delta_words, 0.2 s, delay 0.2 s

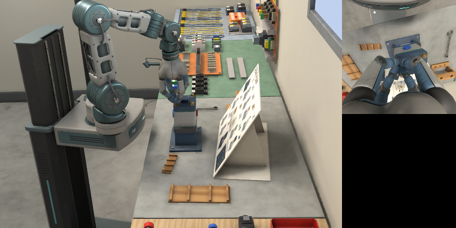R -18 709 1572, 6 100 6, 87 -8 49, 6, tips 0 -13 158, 12 0 158, 0 13 158, -12 0 158. Base. Camera 1713, -2 44 90, 100 5 0

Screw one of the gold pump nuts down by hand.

R right 0 tipnear 3 ccw 55 tipright 3 close 3t500501499i499500499m500499500r501500499 B500500500
